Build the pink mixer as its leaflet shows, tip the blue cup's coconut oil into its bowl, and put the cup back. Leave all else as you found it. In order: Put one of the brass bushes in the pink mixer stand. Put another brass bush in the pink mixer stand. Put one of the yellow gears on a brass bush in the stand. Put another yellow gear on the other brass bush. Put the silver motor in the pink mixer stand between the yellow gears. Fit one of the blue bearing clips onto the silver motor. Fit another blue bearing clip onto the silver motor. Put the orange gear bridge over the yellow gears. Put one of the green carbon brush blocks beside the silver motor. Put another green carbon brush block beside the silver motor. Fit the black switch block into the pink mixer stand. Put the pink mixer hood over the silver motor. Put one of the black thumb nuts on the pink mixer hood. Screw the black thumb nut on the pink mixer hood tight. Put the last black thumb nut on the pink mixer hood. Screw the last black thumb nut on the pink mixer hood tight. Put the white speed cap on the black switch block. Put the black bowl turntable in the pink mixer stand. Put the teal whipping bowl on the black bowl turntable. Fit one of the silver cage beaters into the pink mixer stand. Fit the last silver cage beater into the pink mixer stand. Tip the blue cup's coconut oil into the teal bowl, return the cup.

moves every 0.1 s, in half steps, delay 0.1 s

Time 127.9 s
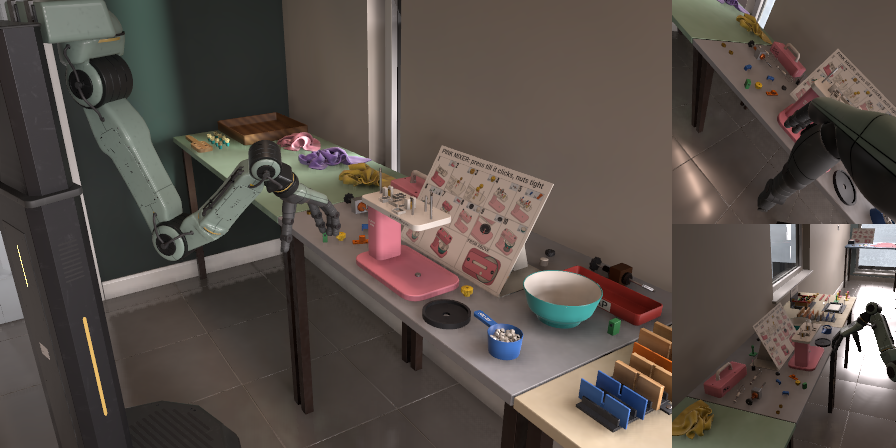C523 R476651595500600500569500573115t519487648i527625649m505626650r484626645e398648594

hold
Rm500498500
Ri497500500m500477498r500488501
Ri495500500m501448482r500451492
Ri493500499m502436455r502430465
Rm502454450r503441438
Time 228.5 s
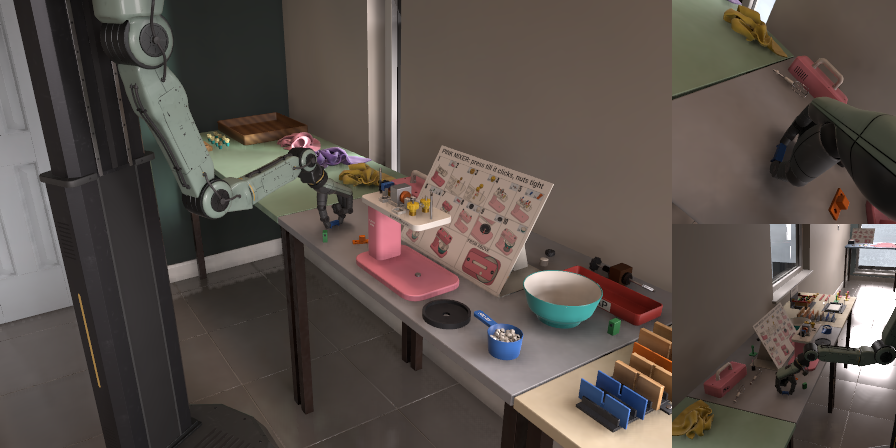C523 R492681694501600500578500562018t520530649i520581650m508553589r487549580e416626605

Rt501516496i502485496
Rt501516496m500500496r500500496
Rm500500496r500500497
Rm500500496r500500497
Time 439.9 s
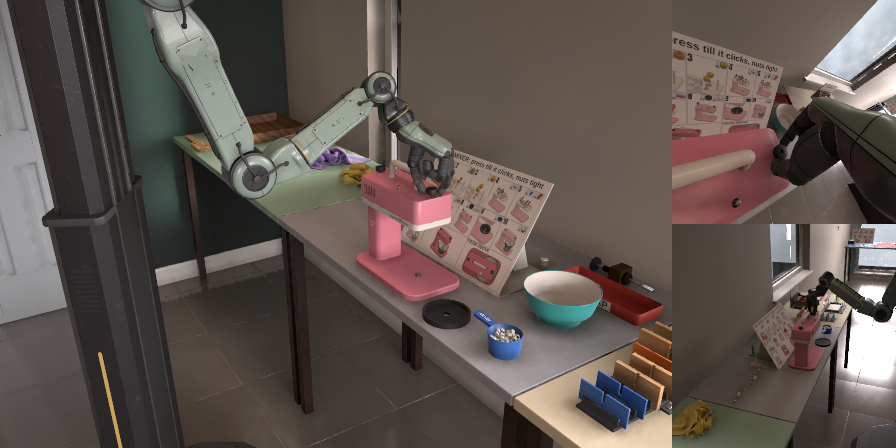C523 R552619588500600499599500486013t520534648i521578650m508553582r487549573e449597558

R502500501503430500500
R500500500500430500500t500499500m500500502r500500502
R498500499500428500500i499501500m500500503r500499503
R500500500502428501500t499498500i499502500r500499504
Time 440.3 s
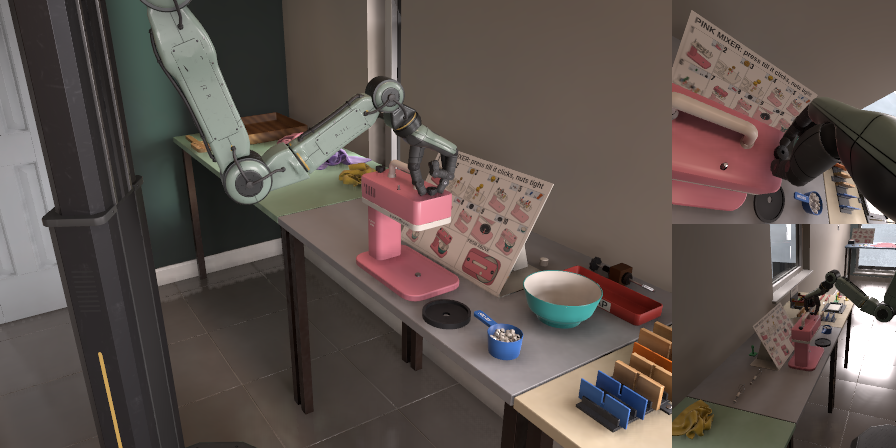C523 R552619588500600499592500540014t520533648i521579650m508553584r487549575e450598554

R501500498502428501500m500500503r500499504
R501500498502426501500m500500503r500500503
R500500500502424501500
R500500500502422501500t500500501m500500503
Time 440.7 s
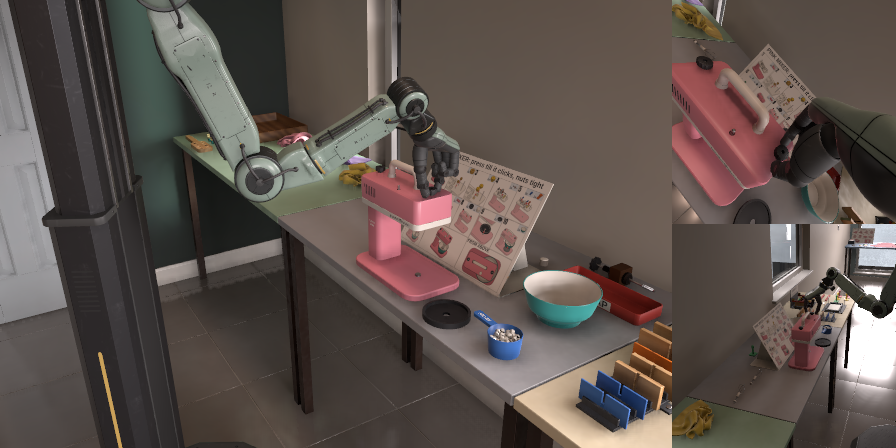C523 R552619588501600499556501583016t519532648i520581650m508552587r487548579e460594551

R501500498500416503500i500499500
R501500498500418503500t501509498i501491498m499500500r500500499
R500498500502450504500t502523493i503477493m500500497r500500497
Rt504535486i506466486m500500496r500500496
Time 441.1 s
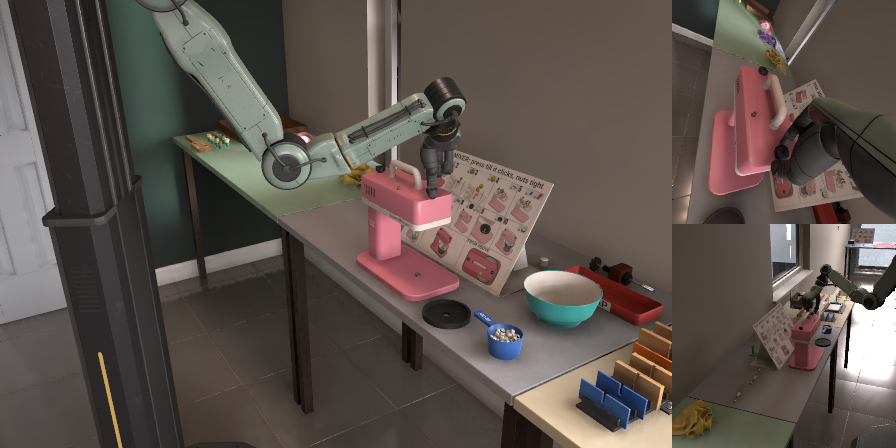C523 R552619588500600500506500600009t520537647i521576649m508552588r487548578e474588551

R498498499502498501500t504535486i507466485m500500496
Rt504534486m500500496r500500497
Rt505532488i505469487m500500496r500500497
R500498500500506500500t505526490i505474490m500500496r500500497
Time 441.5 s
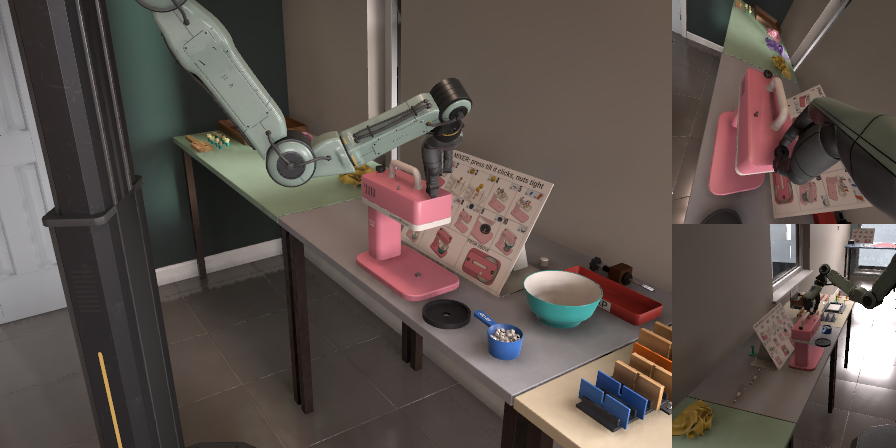C523 R552619588500600500505500600007t519538647i521575649m508552582r487549574e474588551

R500498500497538500500t504520493i504480493m500500496r500501497
R500498500497570500500t503515496i502485496m500500496r500501497
R497498500501582498500t502510497i500489497m500500497r500501497
R497500500501582498500t502506498i500493498m500501497r500501497
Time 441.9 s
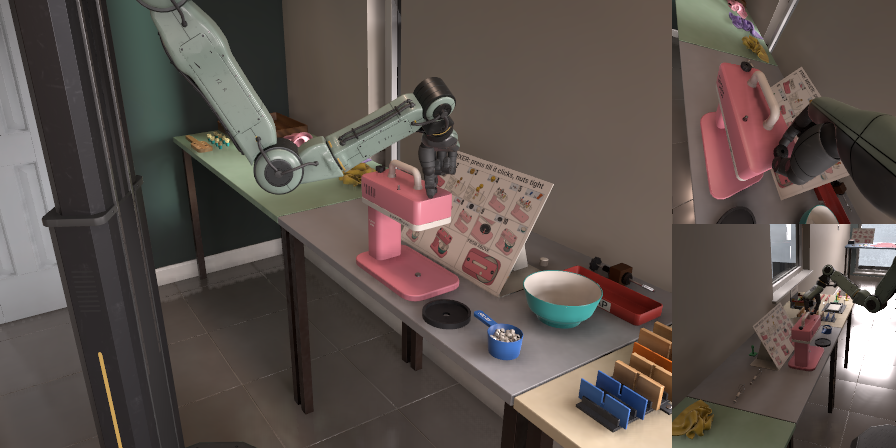C523 R552619588499600500547501588008t519537648i521576649m508553577r487550570e463593551

R500500500498578499500t502504499i501495499
R500500500498574499500i501494498m500501499r500502498
R499500502500572497500t502510498i501490497
R499500502498570499500t502513497i502487497
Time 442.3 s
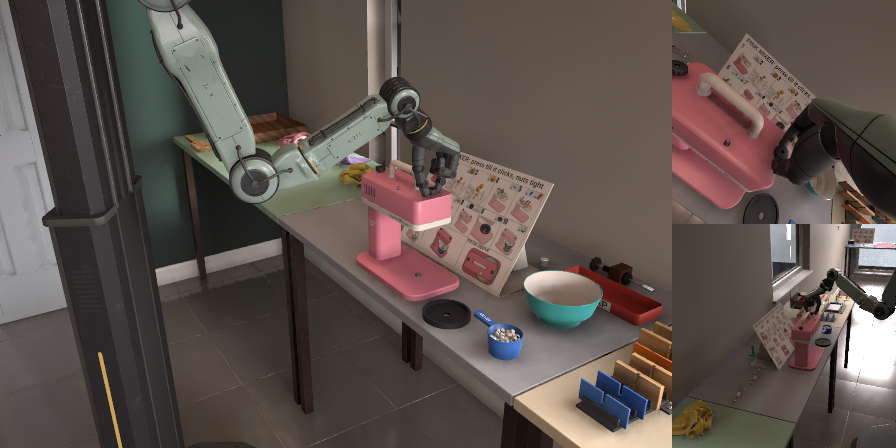C523 R552619588500600500588500547010t520536648i521576649m508554576r487552567e452597553

R498498499498570499500t502516496i502486496
R500500500498570499500t502514496
R500500500498570499500t502513497i502486496
R500500500498572499500t502511497i502489497
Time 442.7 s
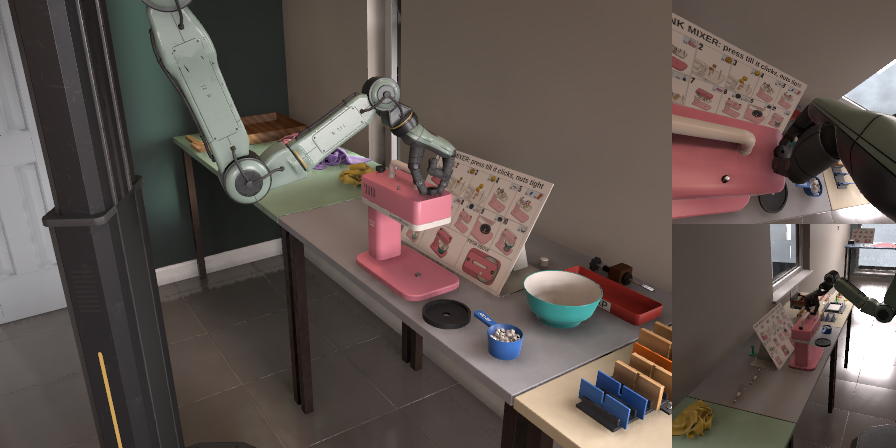C523 R552619588500600500600500495009t520537648i521576649m508554576r487552567e449598557

R500500500499574502500t502509498i501490498
R500500500499576502500t502507498i501493498
R502500501497578500500t501506499i500494499
R502500501497570500500t500504499i500496499
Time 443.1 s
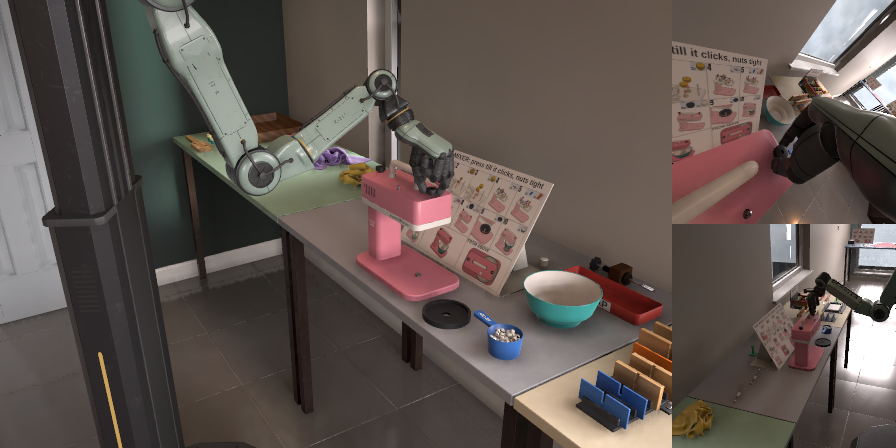C523 R552619588500600500580500440010t520536648i521576650m508554576r487552567e455595565

R500500500499512502500t500502500i500499500
R500500500499448502500t501501500i500501500
R498500499499424502500t501500500
R498500499500422500500i500501500
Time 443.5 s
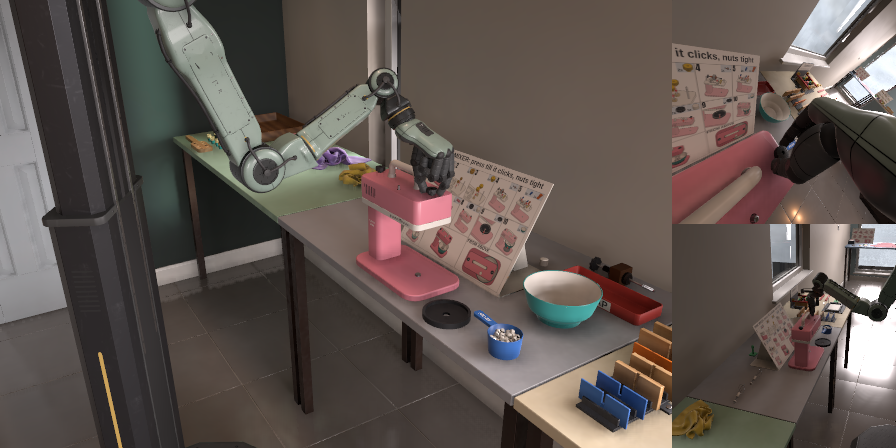C523 R552619588500600499591500458012t521535649i521578650m508554576r487552567e452596562

R500500500502424501500t499499500
R500500500502428501500t499498500i500502500
R500502500503430500500
R500502500503428500500m500500501r500500501
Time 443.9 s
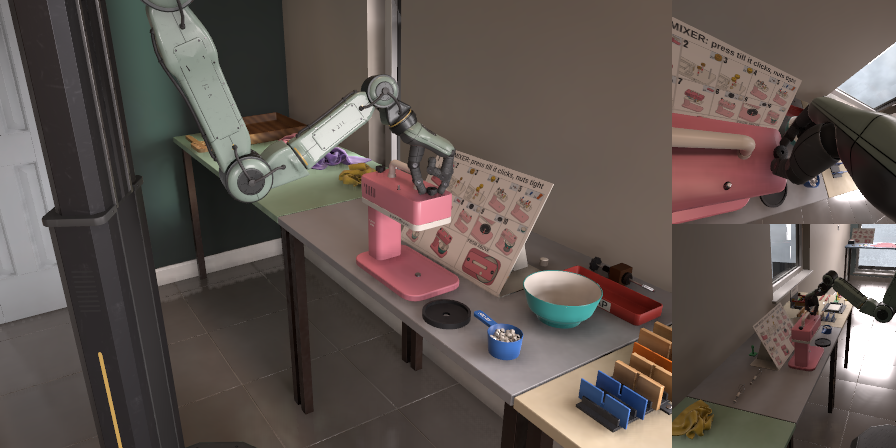C523 R552619588500600499599500513014t520534649i521580650m508554576r487552567e449598556

R500500497500428500500t500498500m500499506r500498505
R501500498500428500500m500500507r500497507
R500500500502428501500i500501500r500497508
R500500500503426502500m500501505r500499506
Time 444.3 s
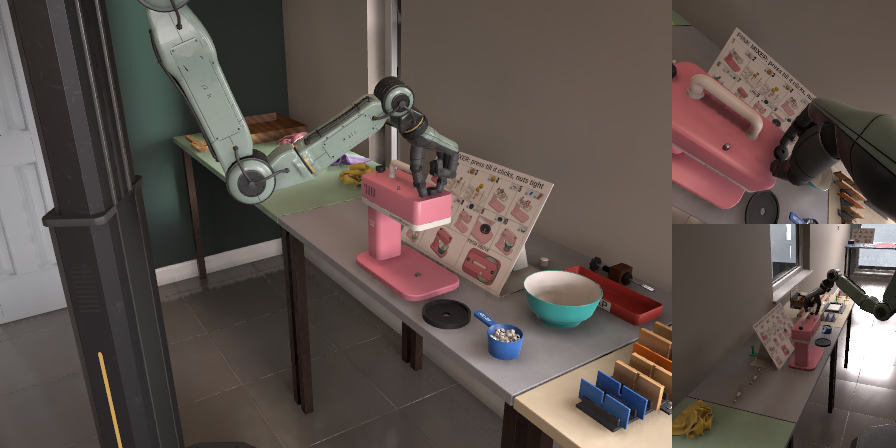C523 R552619588500600499578501563016t520532649i521581650m508553582r487549574e454597553

R500500500502424501500t499499500m500500503r500500505
R501500498502420501500t500502500i500498500m500499506r500500504
R501500498500416503500t500503499i500496499r500500502
R500500500500426503500t501516496i502484496m500499501r500500498
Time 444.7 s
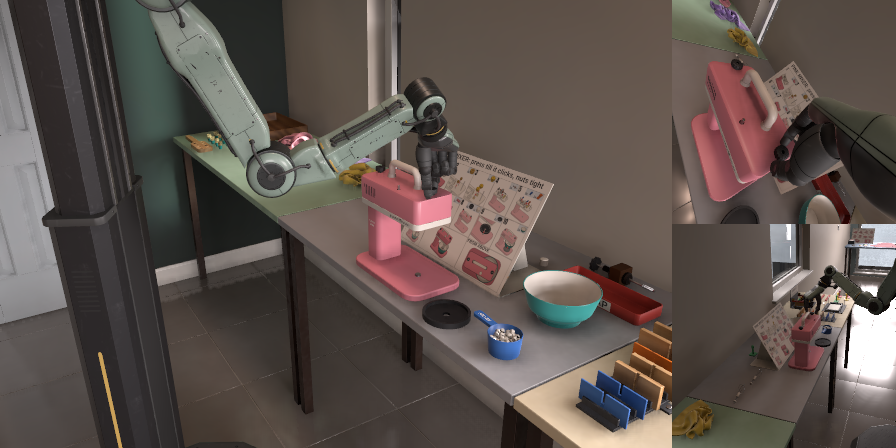C523 R552619588501600499527501596014t520533648i521580650m508552588r487548580e468591551

R500500500502486501500t502528490i504472490m500500496r500500496
R500498500502552501500t503534486i506466485
R497498500500580500500t503532487i506470487m500500496r500500496
R497498500500582500500t503529490i505472489m500500496
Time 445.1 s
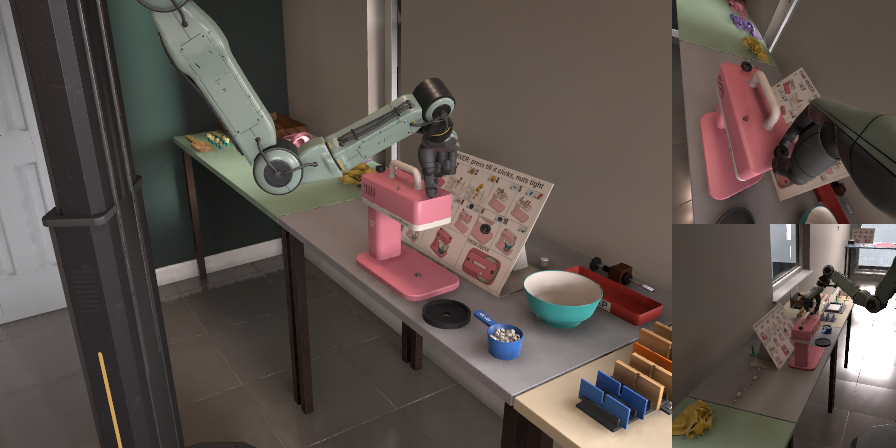C523 R552619588500600499547501588007t518538647i521575649m508553584r487549575e463593551

R500498500500578500500t504525492i504475491m500500496r500500497
R501498498500576500500t505520494i504479493m500500496r500501497
R500498500500574497500t504514496i502486496m500500496r500501497
R500498500500572497500t502509498i501491498r500501497
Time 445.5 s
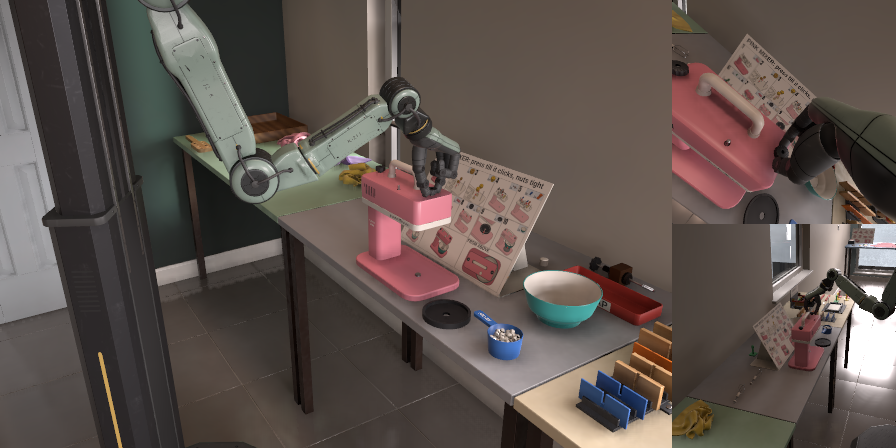C523 R552619588499600500588501547008t519537648i521576649m508553579r487549571e452597553

R500498500498570499500t501506499i500495499m500501497r500501497
R500500500498570499500t501504499i500496499
R500500500498568499500t501502499i500498499r499502499
R500500500500570500500t501501500i500499500m500500501r500501501
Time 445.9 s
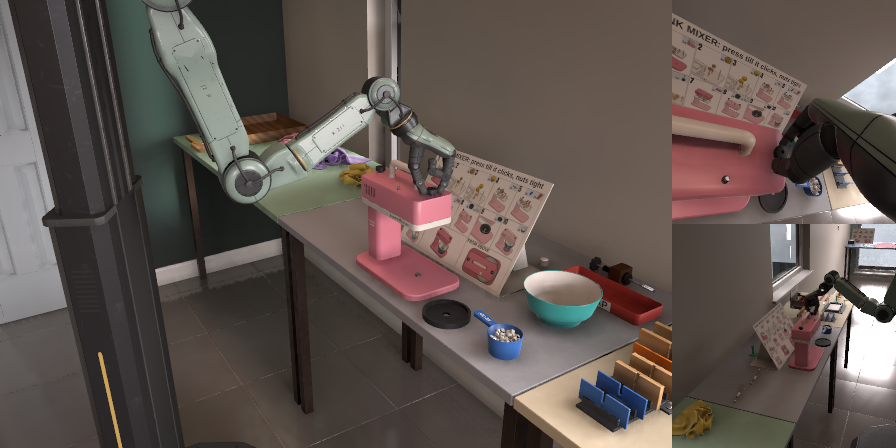C523 R552619588500600500600500495010t520536648i521577650m509554576r487551568e449598557

R500500500499574502500t501502499i500498499m500500503r500500502
R500500500497576500500t502507499i501494499
R502500501497578500500t501510497i501491497m500500501
R502498501499570502500t501508498i501493498m500500499r500500499
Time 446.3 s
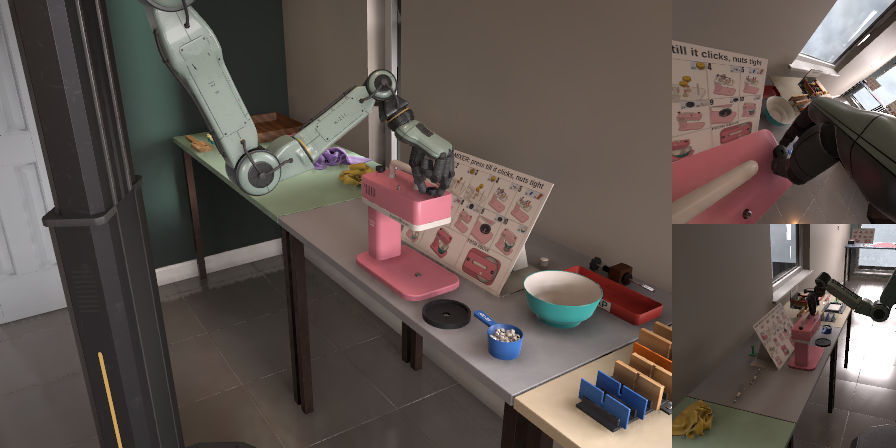C523 R552619588500600500580500440010t520536648i521576649m509553579r487551570e455595565

R502500501499512502500t500502499i500499499m500500499r500500499
R500500500499450502500t501499500i500501500
R498498499500424500500t501499500i500502500
R500498497502420501500t500499500i500502500r500500501
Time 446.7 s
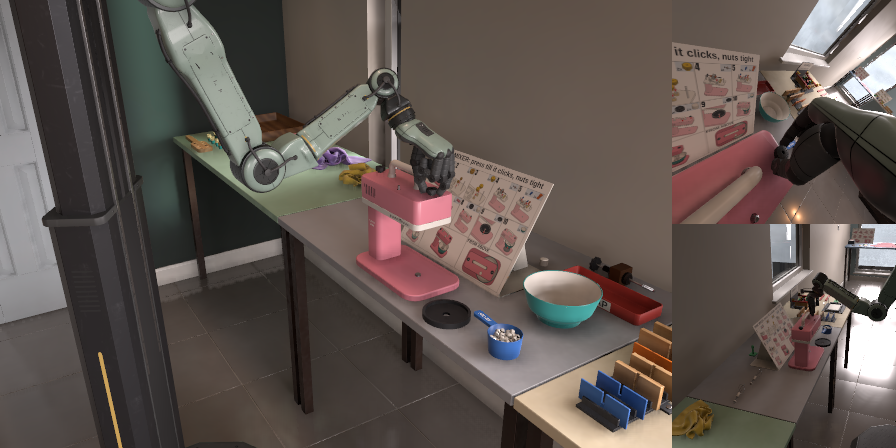C523 R552619588500600499591500458012t520535648i521578649m509553578r487551569e452596562

R500500500502424501500t499499500
R502502501501428498500
R500502500501428498500t500498500m500499503r500499502
R498500499502428501500i500501501m500499506r500498505
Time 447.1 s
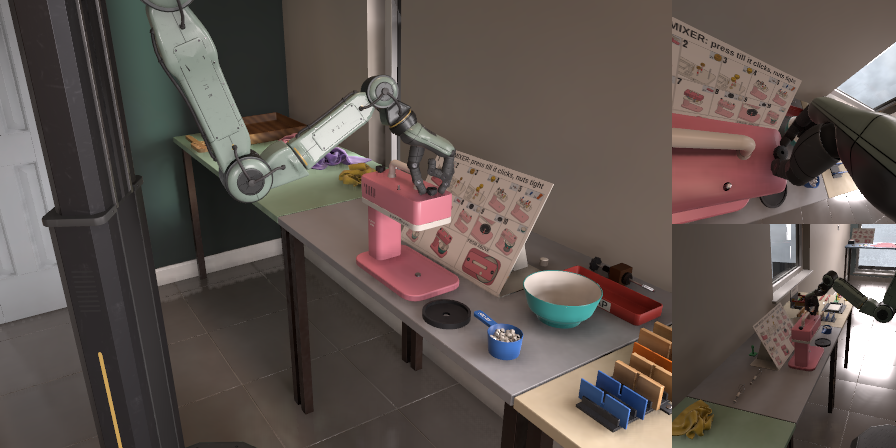C523 R552619588500600499599500513014t520533648i521579649m509553578r487551571e449598556

R498500499502430501500r500499504
R501500498503428500500t500499501r500499505
R501500498502426501500i500501500m499500503r500499504
R500500500502426501500m499501504r500499504
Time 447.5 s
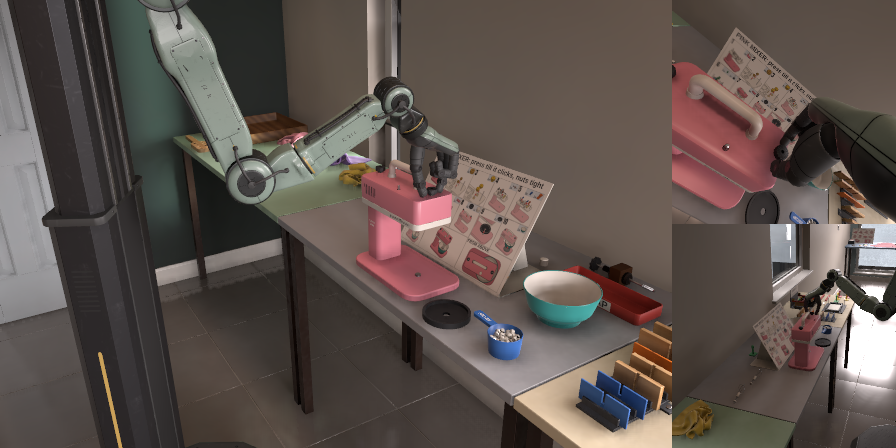C523 R552619588500600498573501568016t520532649i521581650m508552585r487548577e454596552

R500500500503424502500t500499500i499501500m500500503
R500500500502420501500t500502500i500498500m500500504r500500502
R501500498502416501500t500504499i500497499
R500500500500420503500t501517496i502485496m500500499r500501498
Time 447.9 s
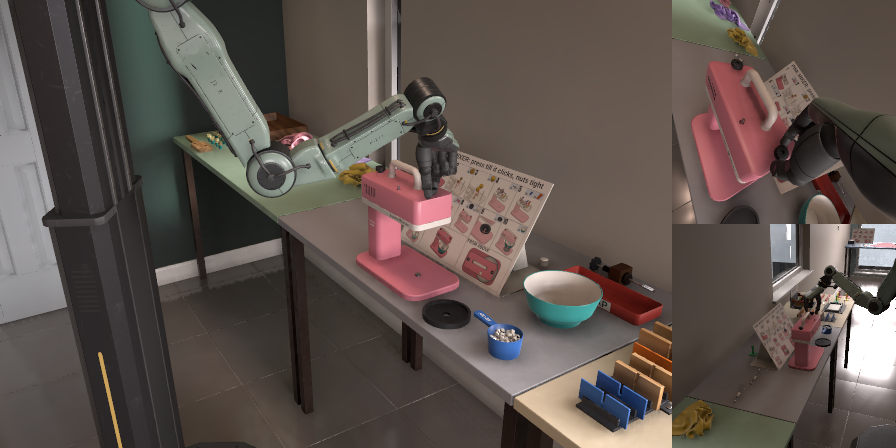C523 R552619588501600499528501596014t520533649i521580650m508552589r487548580e468591551

R500498500500450503500t502528491i504474491m500500496r500500496
R500498500502482501500t504535486i506466486
Rt503532487i505470488m500500496r500500497
Rt503529489i505472489m500500496r500500497
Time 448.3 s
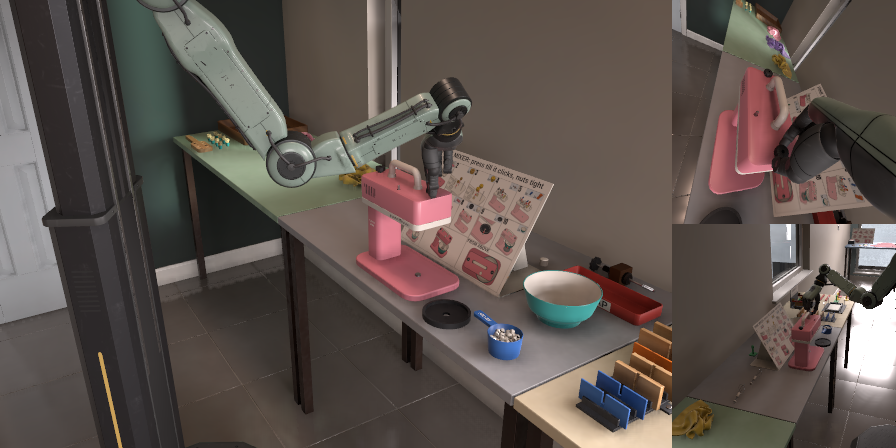C523 R552619588501600500505500600007t520538648i521576649m508552584r487548576e474588551

R500498500502506501500t502524492i504477492m500500496r500500497
R500498500500538500500t502518494i503482494m500500496r500501497
R499498502500570500500t502514496i502487496m500500496r500501497
R499498502500582500500t501510498i501491498r500501497
